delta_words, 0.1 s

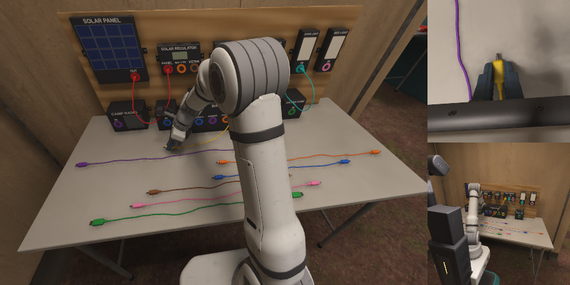R -183 533 529, -50 87 -3, -5 0 100, 13. Base. Head -8 44. Camera 550, 0 70 72, 100 0 0

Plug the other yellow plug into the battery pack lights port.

R right 5 up 28 near 32 tipaway 0 close 13
